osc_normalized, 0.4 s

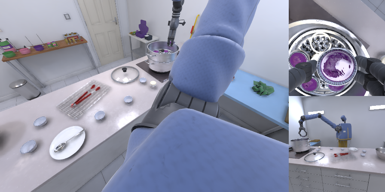R 322 -1041 333, -1 0 -100, -18 98 0, 65, tips 0 -46 177, 15 42 178, -15 41 178. Base. Head -62 48. Camera 89 -80 664, 31 -59 -75, -88 -47 0

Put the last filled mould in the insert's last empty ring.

[-0.050, -0.344, -0.138, 0.000, 0.000, 0.000, 0.35, 0.000, 0.000, 0.000, 0.000, 0.000, 0.000, 0.000, 0.000, 0.000, 0.000, 0.000, 0.000, 0.000, 0.000]
